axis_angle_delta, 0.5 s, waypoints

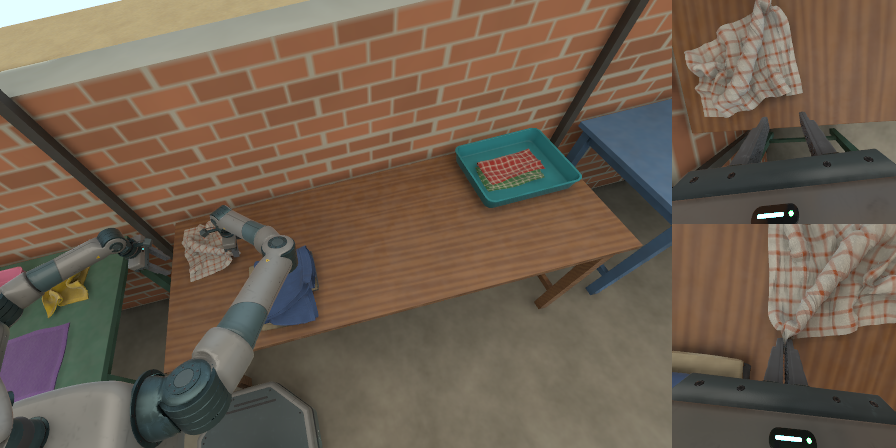R 700 -169 46, 0 18 -98, 100 -1 0, 4. L 684 99 115, 9 -15 -98, -100 -4 -9, 57. Base. Camera -70 -568 1198, 56 -4 -83, -23 -97 -11

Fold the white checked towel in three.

right position: -0.1 -0.2 0.0; rotation: 1.00 -0.08 -0.01 3.9; gripper: 0.4
left position: -0.9 -5.3 -4.6; rotation: -0.36 0.83 0.43 4.7
base: 0.0 0.0 0.0
